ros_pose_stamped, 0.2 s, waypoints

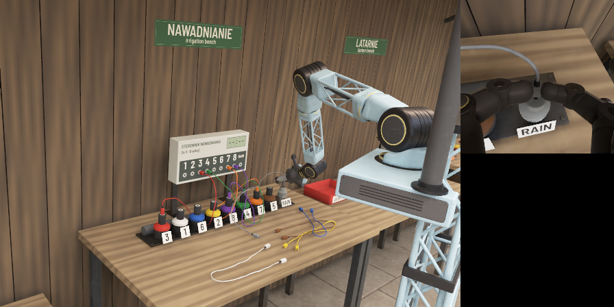R 718 -550 135, 74 -41 -54, -47 -88 3, 7, tips 0 -17 158, 30 94 176, 0 14 160, -30 94 176. Camera -219 1374 868, 53 -80 -28, -82 -57 8
pose: {position: {x: 0.7179, y: -0.5498, z: 0.1348}, orientation: {x: 0.852, y: -0.203, z: 0.464, w: 0.129}}
gripper: {position: 0.0073}
thumb: {thumb_x: 0.0000, thumb_y: -0.0167, thumb_z: 0.1580}
index: {index_x: 0.0303, index_y: 0.0937, index_z: 0.1763}
middle: {middle_x: 0.0000, middle_y: 0.0140, middle_z: 0.1600}
ring: {ring_x: -0.0303, ring_y: 0.0939, ring_z: 0.1763}

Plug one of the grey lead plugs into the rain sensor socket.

pose: {position: {x: 0.7179, y: -0.5499, z: 0.1188}, orientation: {x: 0.852, y: -0.205, z: 0.465, w: 0.125}}
gripper: {position: 0.0000}
thumb: {thumb_x: 0.0000, thumb_y: -0.0025, thumb_z: 0.1496}
index: {index_x: 0.0303, index_y: 0.0938, index_z: 0.1763}
middle: {middle_x: 0.0000, middle_y: -0.0080, middle_z: 0.1467}
ring: {ring_x: -0.0303, ring_y: 0.0940, ring_z: 0.1762}
